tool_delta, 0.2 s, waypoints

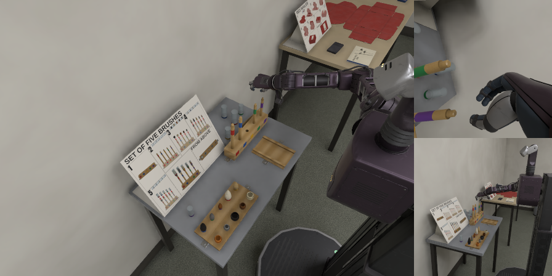R 177 872 988, -3 84 55, -93 -22 29, 23, tips 13 22 105, 20 57 105, 6 57 105, -9 34 55, -18 33 49. Base. Camera 1058, -5 77 63, 100 7 0

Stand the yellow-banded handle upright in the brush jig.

R511483561518526521501t500500500i500501500r500500500l500500500 B500500500
